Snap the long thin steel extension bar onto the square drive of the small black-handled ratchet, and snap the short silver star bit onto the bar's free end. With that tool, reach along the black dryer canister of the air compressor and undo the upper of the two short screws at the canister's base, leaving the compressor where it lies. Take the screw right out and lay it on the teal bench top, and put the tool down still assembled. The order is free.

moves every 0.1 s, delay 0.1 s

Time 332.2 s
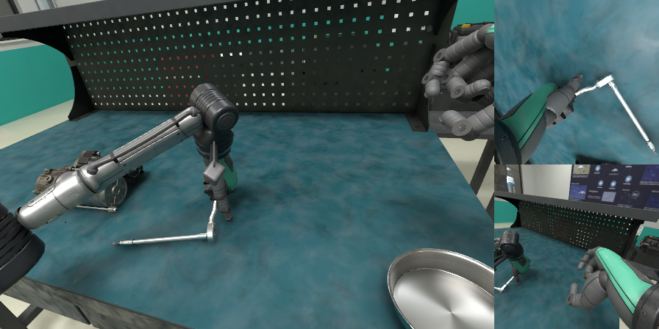C531 R550530322450578537510463592017t517525607i517570608m506544574r490540566l479539560e620531217 L465581359425564519434431471000t564404579i523458558m506461553r488462548l471460544e418551301 E519513

Li499500506m500500508r500501509l501502508
Li499491529m499493533r501496533l501499526
Li500465546m499469554r500474553l499482542
Li501463539m499459548r499460548l496467540
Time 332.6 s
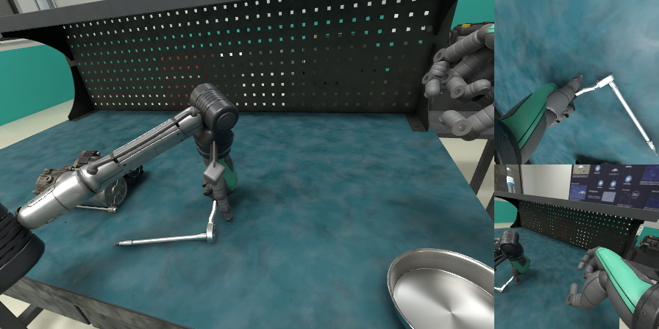C531 R550530322450578537510463592017t517525607i517570608m506544574r490540566l479539560e620531217 L465581359425564519434431471000t564404579i522457575m505461572r489464567l472463559e418551301 E519513

Li501471519m500464527l495463524
Li501487504m500478508l496474507
Li500494501m500490502r499492502l497483501
hold
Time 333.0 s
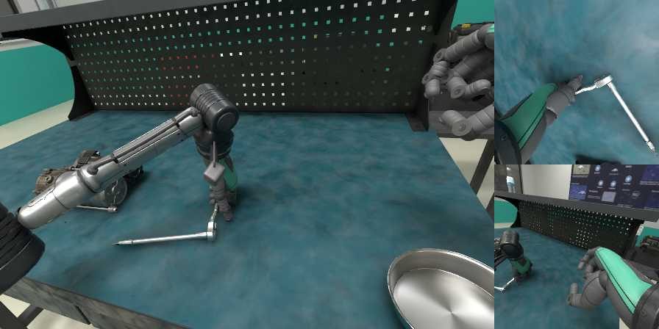C531 R550530322450578537510463592017t517525607i517570608m506544574r490540566l479539560e620531217 L465581359425564519434430471000t564404580i523422605m505420610r487425605l467424592e418551301 E519513

Li500498500l499497501
L500498500l500501501
Ll501504501
Ll501506500
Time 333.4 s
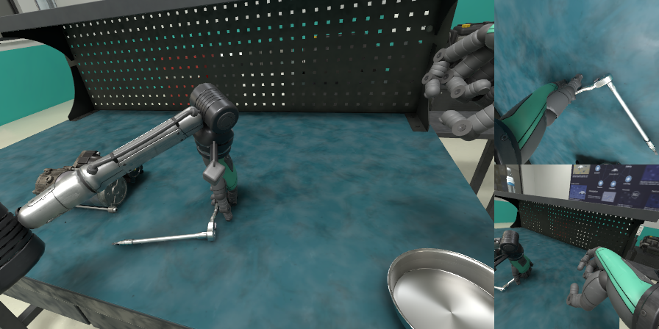C531 R550530322450578537510463592017t517525607i517570608m506544574r490540566l479539560e620531217 L465581359425564519434431471000t564404580i523419605m505416611r487422606l466419593e418551301 E519513

L500499499l501506500
L500498499499499499500l501507498
L500498500498500496500l501506499
L501499500496500493500l501505498
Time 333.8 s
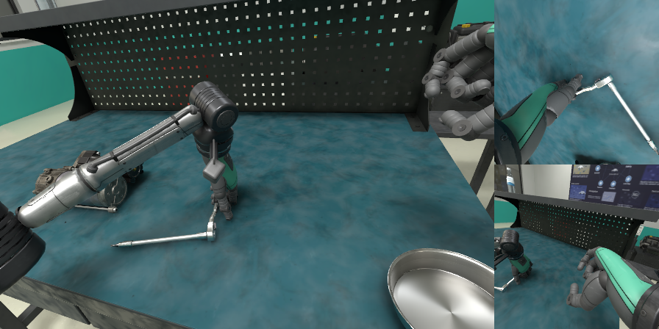C531 R550530322450578537510463592017t517525607i517570608m506544574r490540566l479539560e620531217 L466581359427566517432432472000t564404580i523419605m505416611r487422606l468427591e418551301 E519513

L501501500494500491500l501504499
L501501500492500488500l501504499
L500501500492500487500
L500501500492501486500l500502500
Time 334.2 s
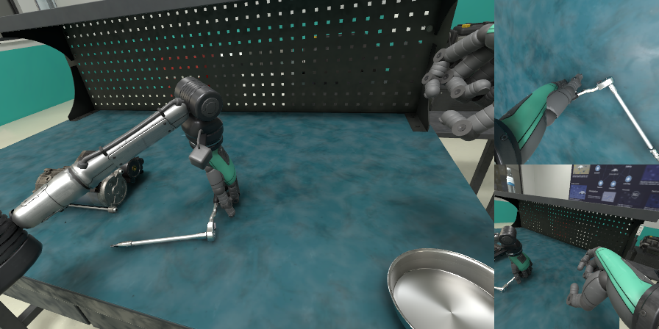C531 R550530322450578537510463592017t517525607i517570608m506544574r490540566l479539560e620531217 L467582358437577511423440479000t564404580i523419605m505416611r487422606l468431591e417552300 E519513

L501502500491501486500
L501502500491500486500
L501502501491500486500
L500502501491501486500
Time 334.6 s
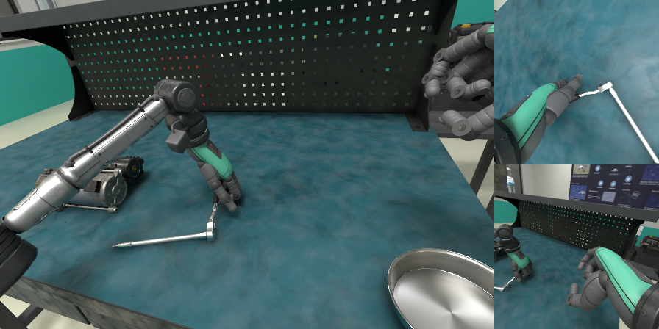C531 R550530322450578537510463592017t517525607i517570608m506544574r490540566l479539560e620531217 L468583358454589500412455487000t564404580i523419605m505416611r487422606l468433591e415554299 E519513

L501502500491501486500
L501502500491500487500l500499500
L501502500491500487500i500501500
L501503501491500486500
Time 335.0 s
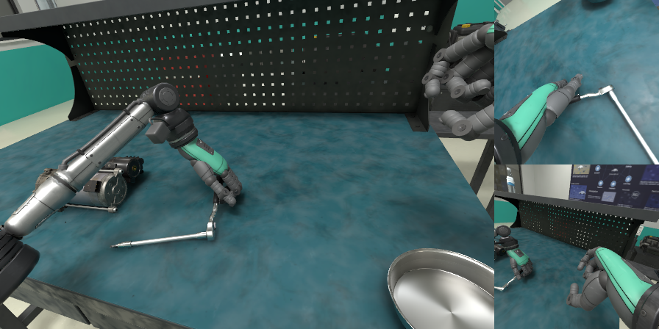C531 R550530322450578537510463592017t517525607i517570608m506544574r490540566l479539560e620531217 L469585358473595487404472493000t564404580i523419605m505416611r487422606l468432591e415556299 E519513

L500503501491500486500
L500503500491501487500
L500504500492501488500
L501504500494500490500
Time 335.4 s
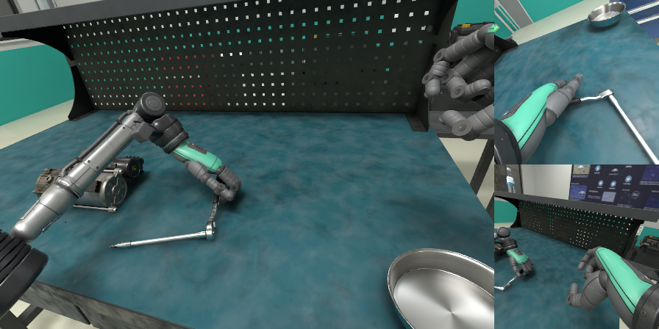C531 R550530322450578537510463592017t517525607i517570608m506544574r490540566l479539560e620531217 L470586358493596474400491496000t564404580i523419605m505416611r487422606l468432591e417558299 E519513

L502503500496500495500l500500501
L503503500498501499500
L507502500499502503500
L509499500500502506500
